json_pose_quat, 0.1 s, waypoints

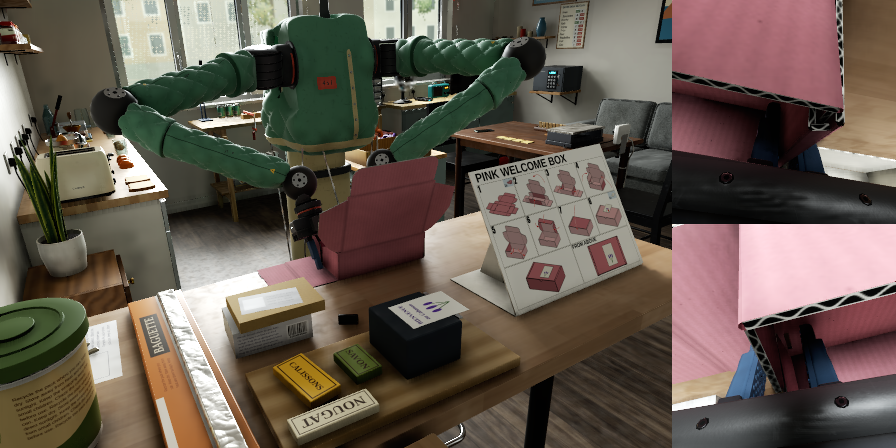R 711 -289 23, 48 10 -87, -8 99 7, 30. L 695 -49 40, 60 4 -80, -6 100 0, 9. Base. Camera 1709 -648 526, -87 34 -36, 38 92 -5
{"right": {"position": [0.711, -0.289, 0.023], "rotation": [0.251, -0.031, 0.966, 0.045], "gripper": 0.030}, "left": {"position": [0.695, -0.049, 0.040], "rotation": [0.314, -0.027, 0.949, 0.010], "gripper": 0.009}, "base": [0.000, 0.000, 0.000]}

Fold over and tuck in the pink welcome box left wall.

{"right": {"position": [0.709, -0.289, 0.029], "rotation": [0.230, -0.036, 0.970, 0.075], "gripper": 0.032}, "left": {"position": [0.696, -0.050, 0.037], "rotation": [0.311, -0.028, 0.950, 0.009]}}
